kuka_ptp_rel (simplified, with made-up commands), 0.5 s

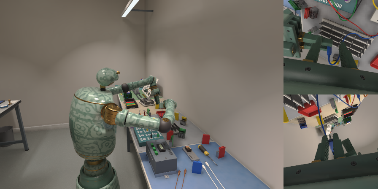R joints 86 35 -72 88 124 -48 -18, 608 -13 210, 23 87 -43, -94 31 12, 11. L joints 101 19 -69 76 128 -104 77, 583 14 244, 6 -43 -90, 25 88 -41, 40. Torso joints 251. Base. Camera -186 -1147 730, 45 85 -28, 88 -47 -1

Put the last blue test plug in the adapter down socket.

R: PTP_REL {A1 0.03, A2 0.02, A3 -0.02, A4 0.06, A5 -0.04, A6 0.03, A7 0.05}
R: GRIP(0.0)
L: PTP_REL {A1 -1.19, A2 -3.35, A3 0.91, A4 -7.61, A5 -1.22, A6 0.87, A7 -4.58}
L: GRIP(24.9)
